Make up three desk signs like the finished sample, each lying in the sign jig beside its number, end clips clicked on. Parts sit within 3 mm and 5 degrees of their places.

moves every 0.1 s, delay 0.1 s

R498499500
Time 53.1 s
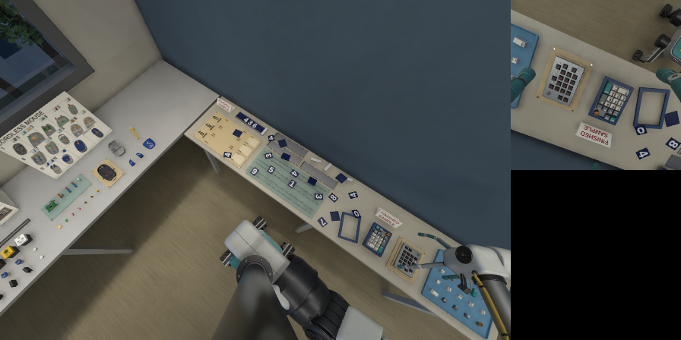C569 R665725241500600500428500569175t500404700i583548700m417548700e621622166

B500504502
B500513508
B500526516
R495496504 B500538524
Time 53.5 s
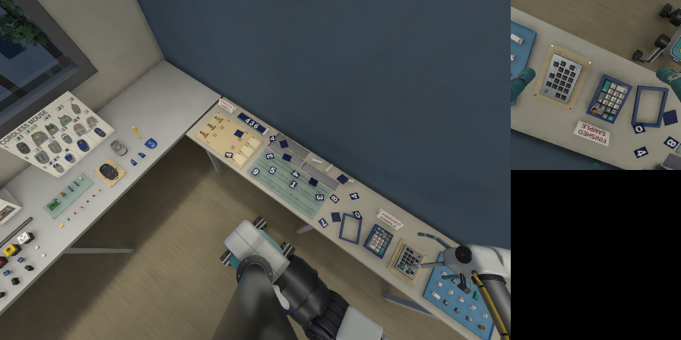C568 R663726243499600500428499569175t500404700i583548700m417548700e618622169

B499550531
B499558536
B498564540
B498566542
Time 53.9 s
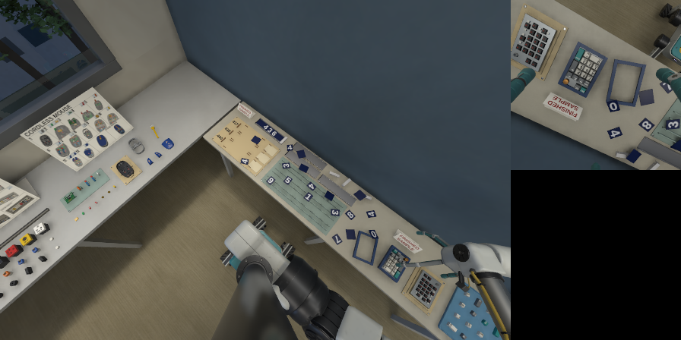C568 R662725244500600500427500569175t500404700i583548700m417548700e620621165

B498565542
B499562540
B499557537
B499549532
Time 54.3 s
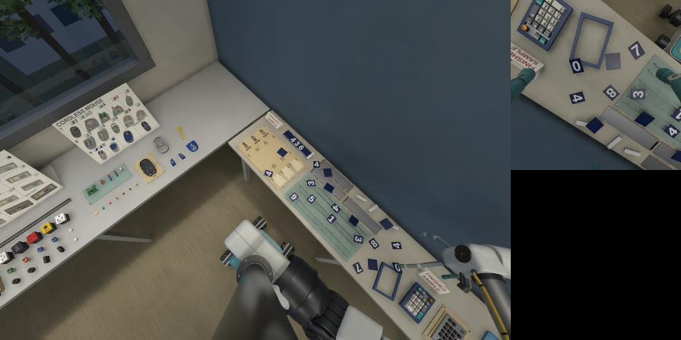C569 R665725241500600499427500569175t500404700i583548700m417548700e623621162

B499539526
B499528518
B500515509
hold
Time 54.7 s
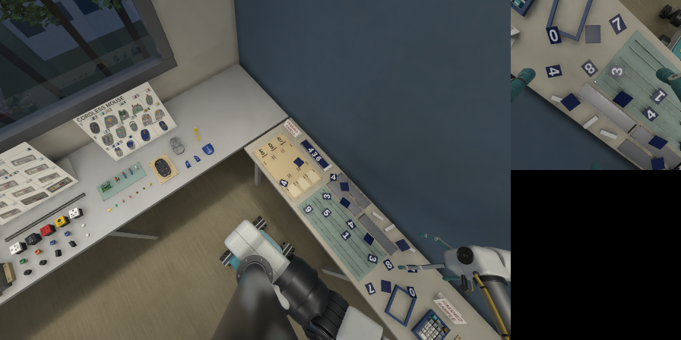C569 R667724239500600499427500569175t500404700i583548700m417548700e625622161

hold
hold
hold
hold
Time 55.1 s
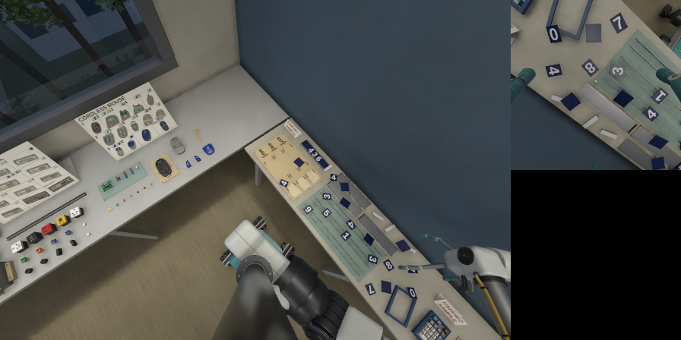C569 R666726240499600500428500569175t500404700i583548700m417548700e622623165

hold
hold
hold
hold
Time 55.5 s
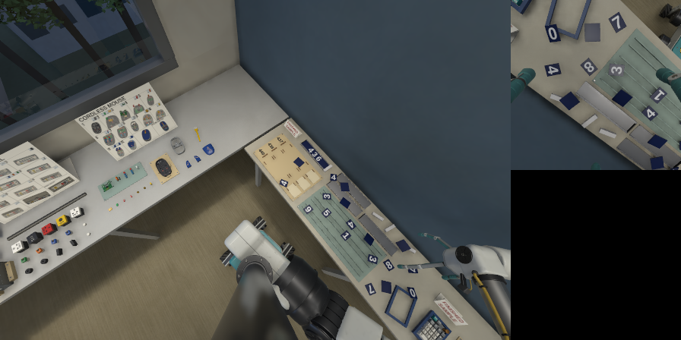C569 R665725241500600500428500569175t500404700i583548700m417548700e621622166

hold
R498499500
R495500500501501501500
R487504499503503504500e498507492
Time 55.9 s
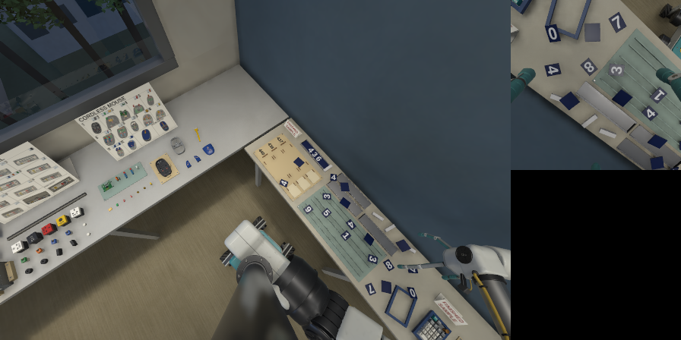C569 R665725241499600500428500569175t500404700i583548700m417548700e621622166

R474509500506505508500e496514484
R460515502509508512500e494521478
R445519507512509516500e493530474
R432520515514511521500e491537470
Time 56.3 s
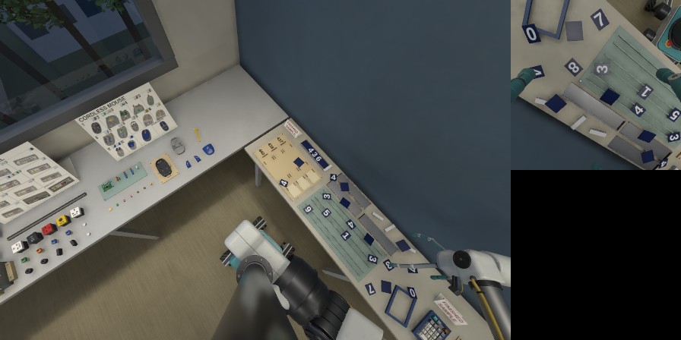C569 R656729242491599507432489573175t500404700i583548700m417548700e620625162

R420518524516510525500
R412513533517509527500e493549476
R408507539516507528500e495552481
R410500542515505527500
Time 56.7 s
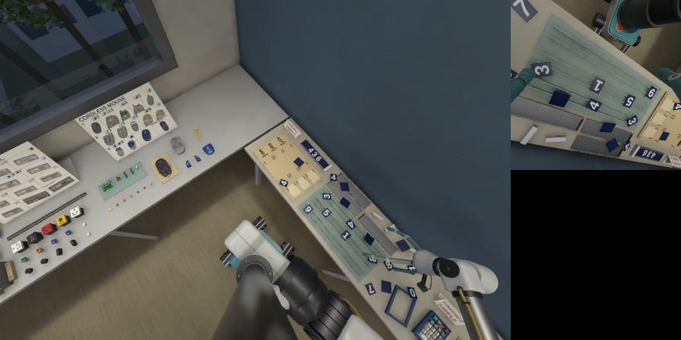C569 R630734251467591526448460575175t500404700i583548700m417548700e618637153

R417494540513503525500
R429490535511501522500
R445489526508500517500
R464491517505500511500e500518500
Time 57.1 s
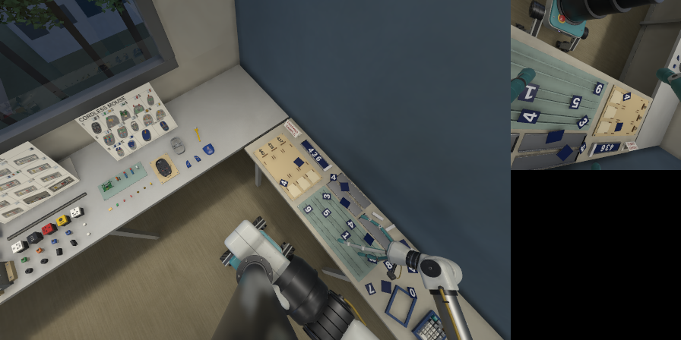C569 R603732264446575539464438570175t500404700i583548700m417548700e617653150

R481495509503500506500e501504502
hold
R497499502
hold
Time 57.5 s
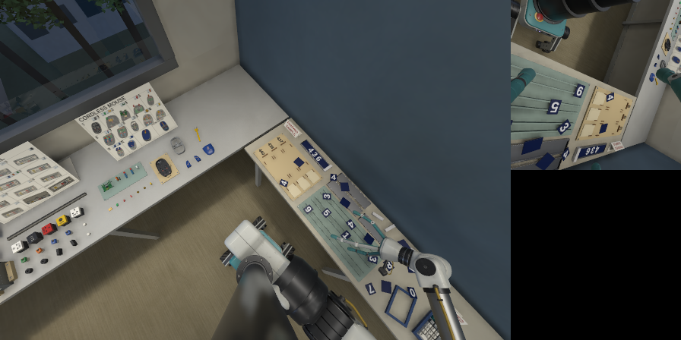C569 R596730267441569541469433567175t500404700i583548700m417548700e617658151

hold
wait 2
R499500502
R500502504500501501500
R502504508501502502500
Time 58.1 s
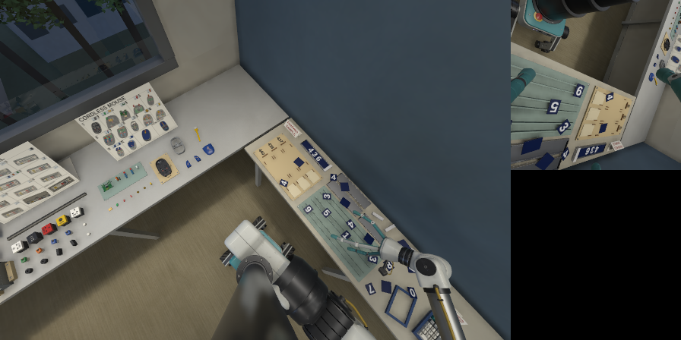C569 R596730267441569542469433567175t500404700i583548700m417548700e617658151

R504506511501503503500
R504508515501504504500e502523507
R504511520501504505500e504528511
R503513525501504505500e505532515
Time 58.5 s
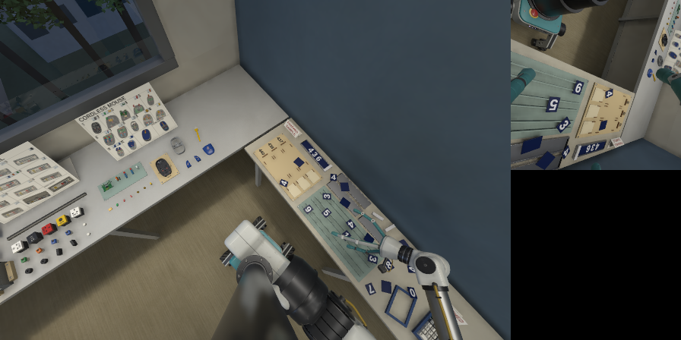C569 R597731270440567544473431567175t500404700i583548700m417548700e618664152

R502516530500504506500e506538520
R500518535500503507500e507542527
R496519541499503507500e507545533
R491520548499501507500e508545541
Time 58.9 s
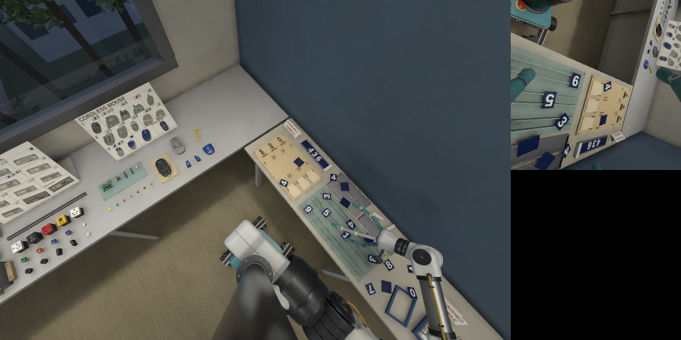C569 R599736279437562547481429568175t500404700i583548700m417548700e620676158

R486521554498500507500e509544550
R481521559497498506500e510541559
R475520564496496505500e510537567
R469517567494494503500e510531575
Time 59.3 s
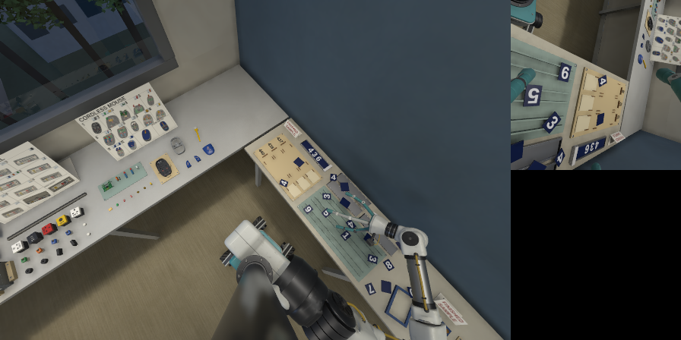C569 R595743295432558545487429570175t500404700i583548700m417548700e622691174

R464515570493492501500e509524582
R459513571492491498500e507515587
R456511570491490495500e504506591
R454508568491489492500e501496593
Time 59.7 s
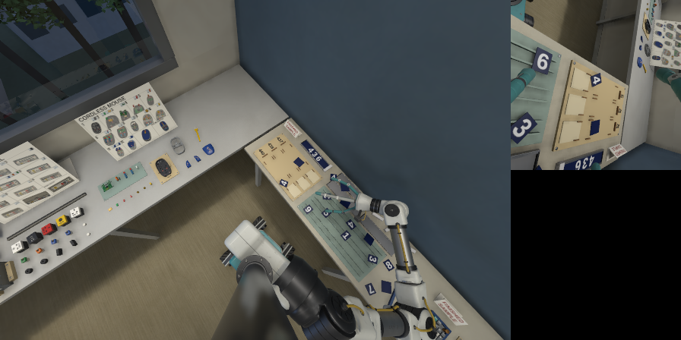C569 R583749319426559534482435574175t500404700i583548700m417548700e625701207

R455506565490489488500e497487594
R457504561490488485500e493479593
R460502557491489481500e489471590
R465500552492490479500e485465586
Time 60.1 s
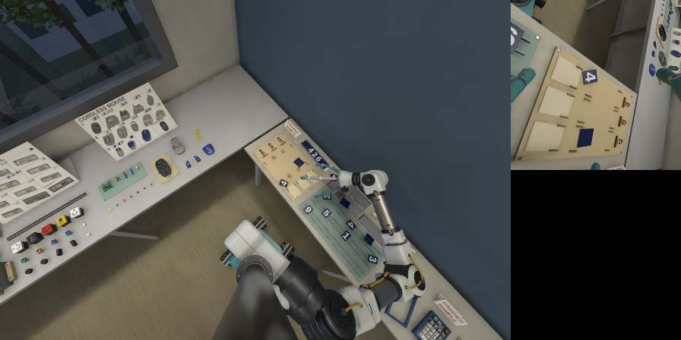C569 R571752336430568519467445577175t500404700i583548700m417548700e625698230

R470498548493491476500e481460580
R477496543494492475500e477457575
R482494540495493474500e474456567
R488491537496494474500e471456560
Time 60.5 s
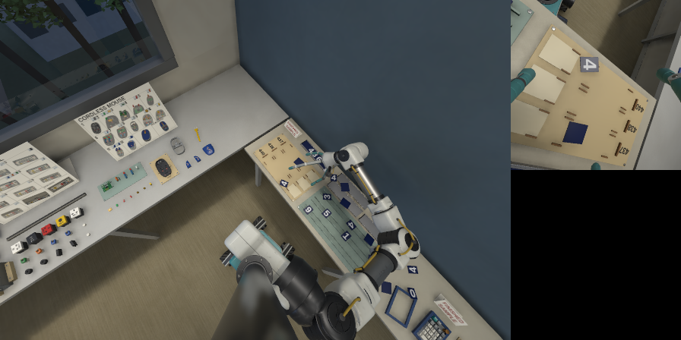C569 R562754351447584505447462576175t500404700i583548700m417548700e619686257

R493489534497496474500e470457553
R497487531499497475500e470459547
R500487528500498477500e472463538
R502486525501498479500e473468532
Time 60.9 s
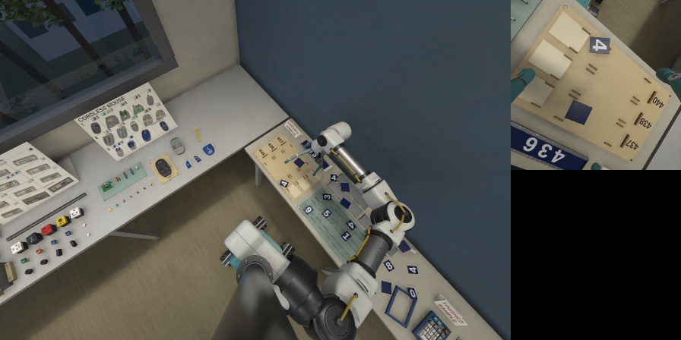C569 R562752361472596499435482574175t500404700i583548700m417548700e610672275

R503486521501499482500e475473527
R503487517501499485500e480477519
R502489513501499488500e484483514
R501492509501499492500e489489509
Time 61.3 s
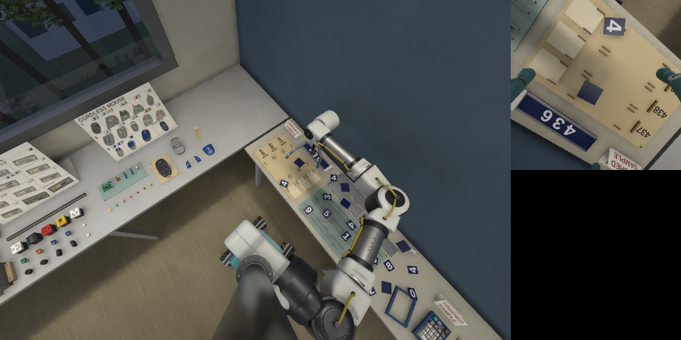C569 R564748369493600499431496573175t500404700i583548700m417548700e603663284

hold
hold
hold
hold
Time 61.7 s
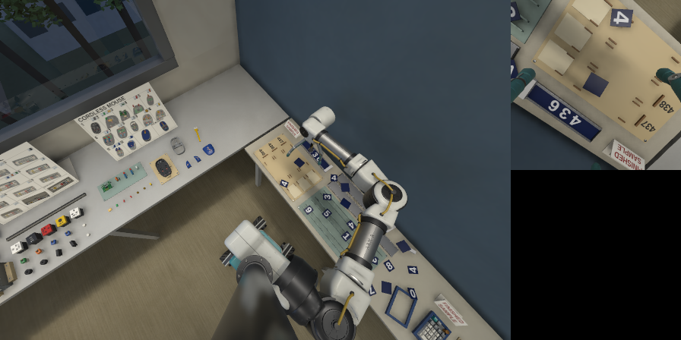C569 R566746371500600500430500572175t500404700i583548700m417548700e600660286

hold
hold
hold
R497498500
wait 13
R499501500t500505500i495497500m505497500
R499503500t500511500i490495500m509495500
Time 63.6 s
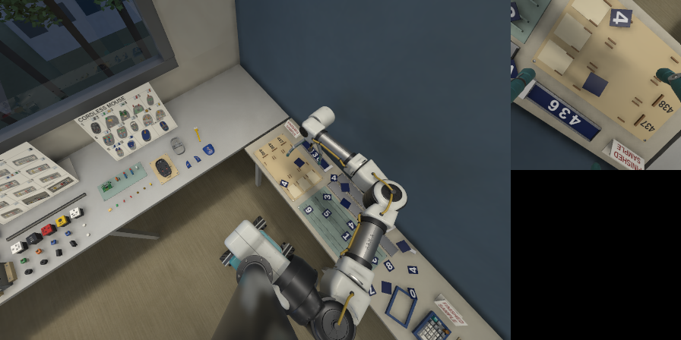C569 R565746371499600500430500572175t500404700i583548700m417548700e600660286

R499507500500500499500t500512500i490494500m510494500
R499509499t500511500i491495500m509495500
R499510499t500511500i491494500m510495500
R499509499t500511500i491495500m509495500
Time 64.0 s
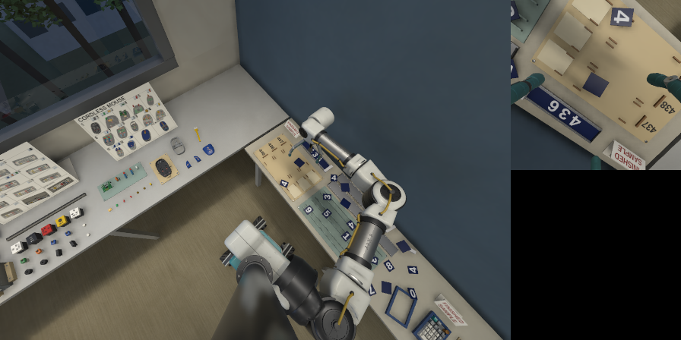C569 R565748371500600500430500572150t500418700i571541700m429541700e599661286

R499509499t500511500i491495500m509494500
R499510500t500511500i490495500m509494500
R500510500499500499500t500511500i490494500m510494500
R500510499t500511500i490494500m510495500
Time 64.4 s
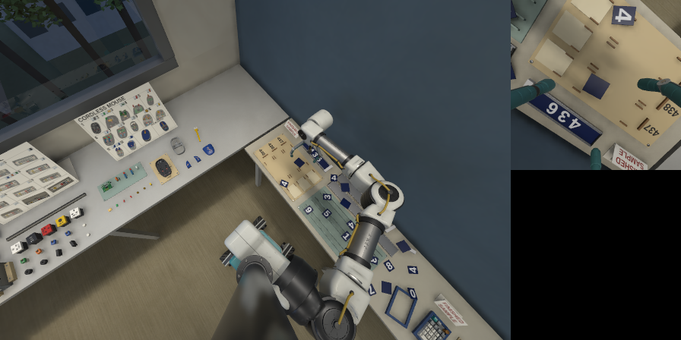C569 R565751371500600500430500572117t500436700i556533700m443532700e599663286

R499510499t500511500i490494500m510495500
R499510499t500511500i490494500m510494500
R499510499t500512500i490494500m510494500
R499510500t500512491i490494493m510494495
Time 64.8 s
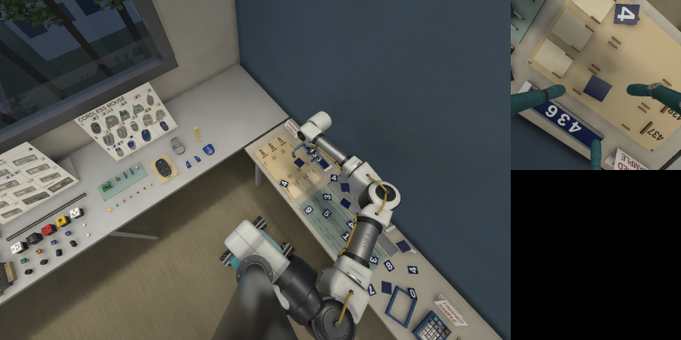C569 R566755370501600499431501572091t500449700i545526700m455526700e598665287

R499510500500501499500t500512480i490494483m510494484
R499509500t500508490i491495492m509495491
R499510499499500499500t500516492i481489498m520489498
R499510499t500500494i499500491m501499490
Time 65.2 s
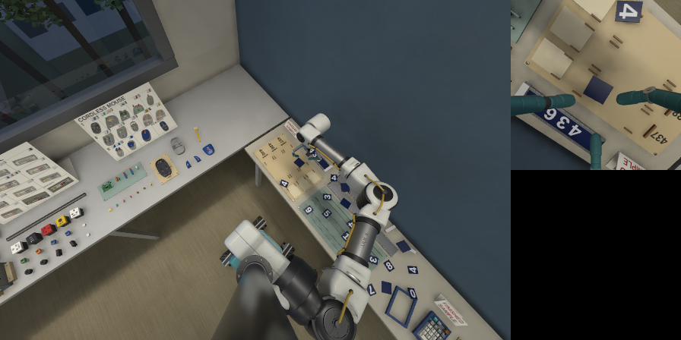C569 R566758370501600499431502572058t500465684i531518687m469518687e598667287

R499510499t500506496i491495493m509494493
R500510499t500493498i511506498m489506498e496504503
R500510499500500499500t500500498i502501500m498501500
R500510499t500508494i491495494m509495494
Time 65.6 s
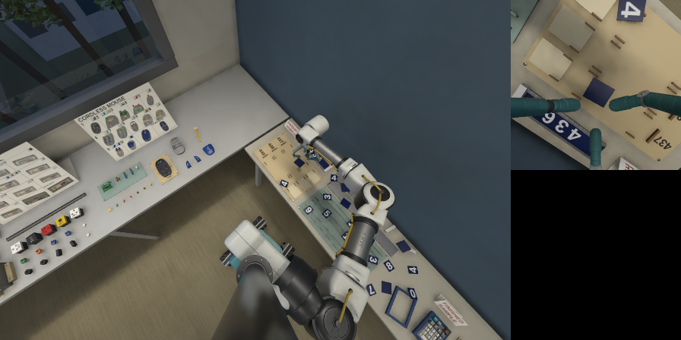C569 R566762370502600498431503572042t500471680i523513682m477513683e596668287

R499509500t500499500i500500499m499501500
R499510500499500499500t500493502i507504498m493504498
R499510499
R499510499
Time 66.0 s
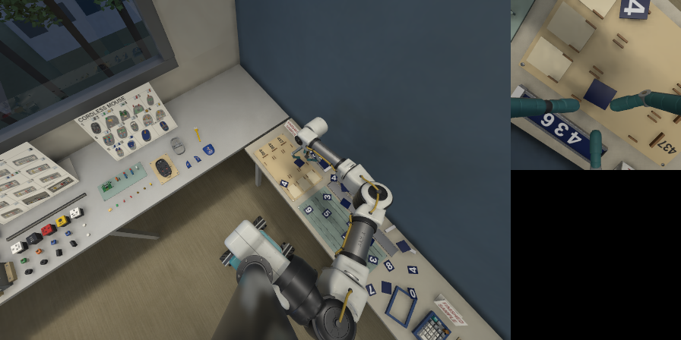C569 R567765370502600498431503572048t500469678i525515680m474515681e596670288

R499510499
R500509500
R500509500500501499500
R500510500
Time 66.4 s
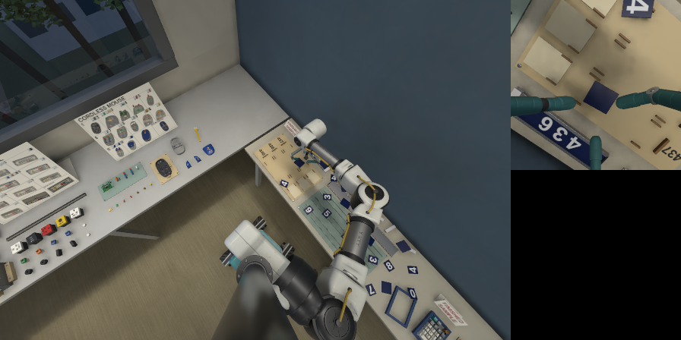C569 R567769370503600497431504572055t500466678i530517678m470517679e594672288

R499510499
R499510499499500499500
R499510499
R500510499
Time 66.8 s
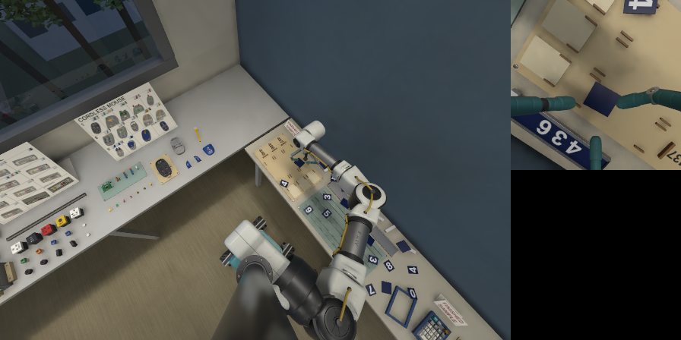C569 R567772370504600496431505572055t500466678i530517678m470517679e593674288

R500510499
R500510499
R499510499
R499510499500500499500
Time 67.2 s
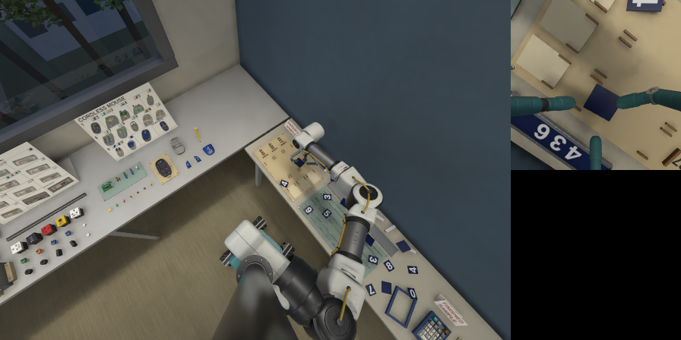C569 R568776370504600496431506572055t500466678i530517678m470517679e592676288

R499509500
R500509500
R500509500
R499510499e494504504
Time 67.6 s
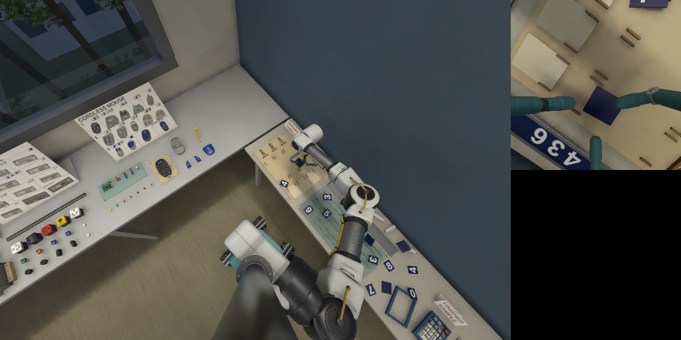C569 R568779369505600496431506572055t500466678i530517678m470517679e591678289

R499510499499500499500
R500510499
R500508499
R499506499
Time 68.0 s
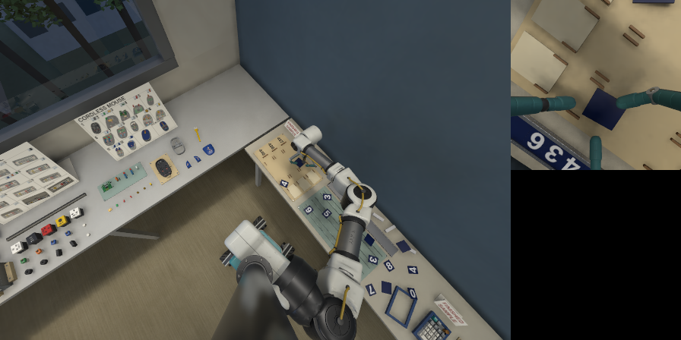C569 R568782369505600495431507572055t500466678i530517678m470517679e589679289

hold
R499501500
hold
hold
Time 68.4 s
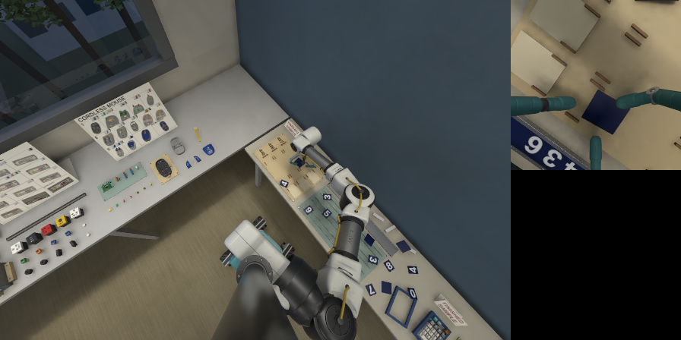C569 R568784369505600495431508572055t500466678i530517678m470517679e588680289

hold
R498505499
R498511498
R499515498500500501500
R499514498
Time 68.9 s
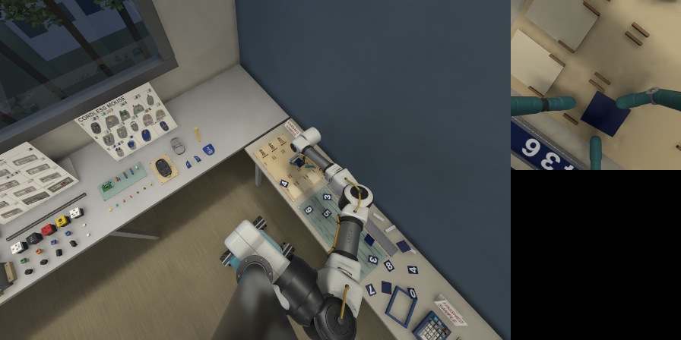C569 R568786369505600495431508572055t500466678i530517678m470517679e588681289

R500511498
R499507499t500502493i498499493m502499493
R500506499t500501499i498499499m501500500
R500505499t500504498i495497498m505498498
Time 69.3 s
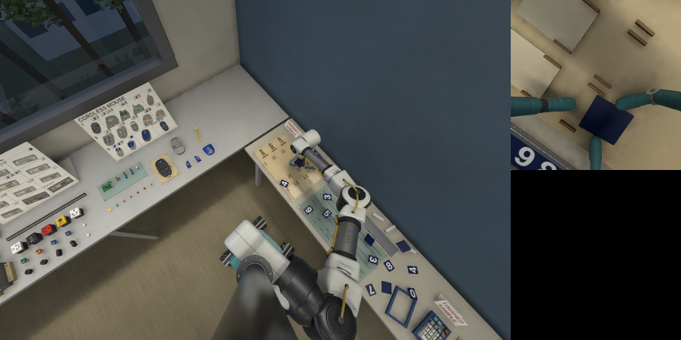C569 R568790369504600495431507572052t500468674i528516674m472516674e587684289

R500503499t500504499i495498499m504498499
Rt500503497i495498498
R500503499500500499500
R500500499
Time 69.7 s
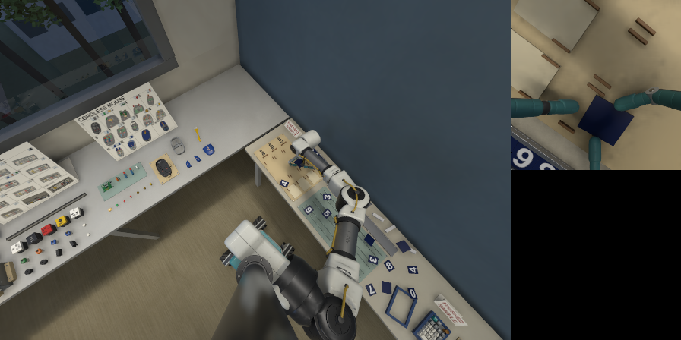C569 R568790369504600495431506572048t500471673i528515673m472514673e586684289

R500497499
R500492499
R499486499i496499499
R499481499
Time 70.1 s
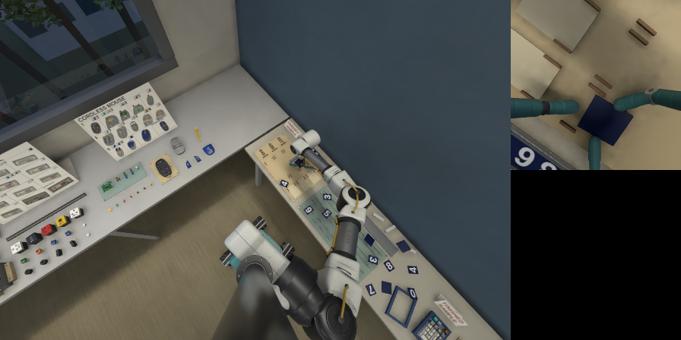C569 R568789369505600495431507572048t500471673i527514674m472514674e587684289

R498484499
R499490500
hold
R499498500
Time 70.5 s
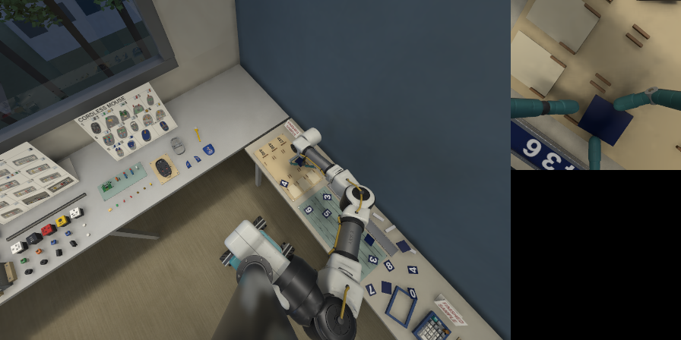C569 R568785369505600495431507572048t500471673i527514674m472514674e589681289

hold
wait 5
R503495483e519493491
R508492465
R514490443
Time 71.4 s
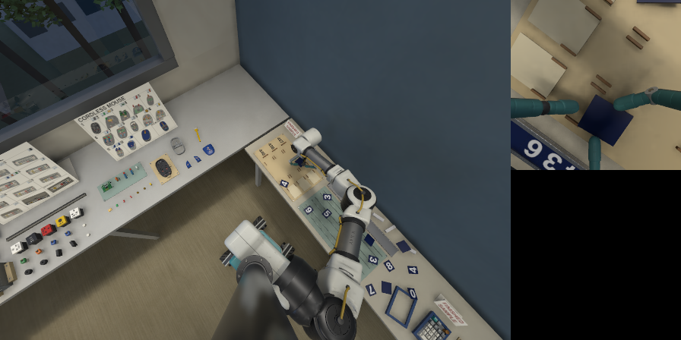C569 R569785366505600495431507572048t500471673i527514674m472514674e590681288

R518490428499500500500
R520492418e561487448
R521493416498500499500e556487445
R520496415e549488445
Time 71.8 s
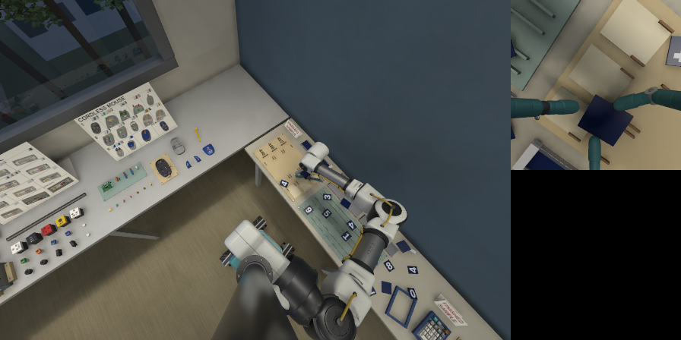C569 R575782345506600495431507572048t500471673i527514674m472514674e609677275

R520498415498500499500
R520500416498500499500
R519502416497500499500
R519503416
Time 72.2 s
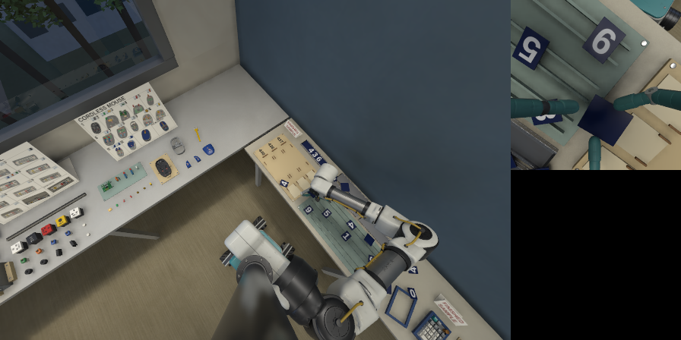C569 R583782315507600494431509572048t500471673i527514674m472514674e627673251

R519505416498500499500e526496433
R520507416498500499500
R519509419
R516510430498500499500
